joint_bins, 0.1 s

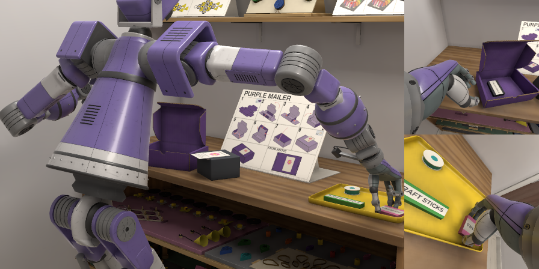R joints 54 93 -73 84 59 -22 34, 348 -640 25, -15 -21 -97, 95 -30 -9, 50, tips 15 13 125, 24 78 125, 6 78 125, -10 40 66. L joints -14 42 39 127 73 -60 26, 356 341 133, 15 -56 -82, -96 -27 0, 31, tips 15 -24 125, 24 -70 126, 6 -70 125, -10 -40 66. Torso joints 467. Base. Camera -1154 -1120 524, 79 58 -19, 59 -81 0

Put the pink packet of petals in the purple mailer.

128 128 128 128 128 128 128 93 128 128 128 128 128 128 128 129 128 128 128 128 128 128 128 128 128 128 128 84 128 128 128 128 128 128 128 128 128 128 128 128 128 128 128 128
